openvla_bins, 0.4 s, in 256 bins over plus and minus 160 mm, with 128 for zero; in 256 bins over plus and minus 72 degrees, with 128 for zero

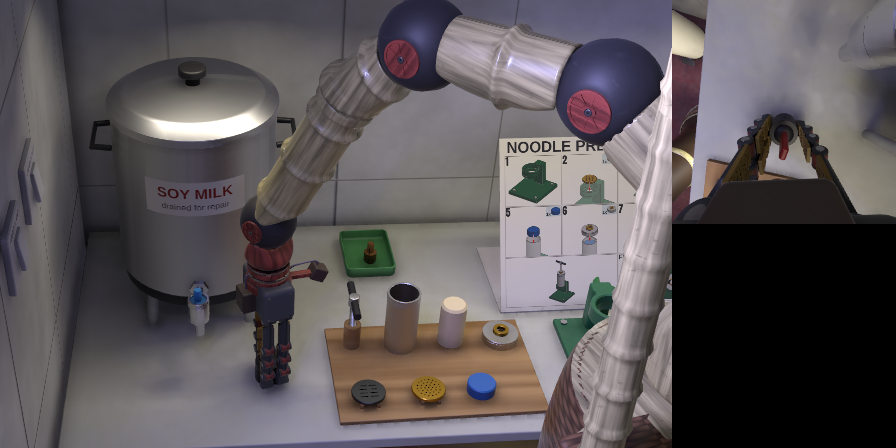R -108 222 1718, -4 82 57, -42 -53 74, 40. Camera 1199, 4 -82 -57

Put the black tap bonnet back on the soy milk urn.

128 121 124 128 128 128 2
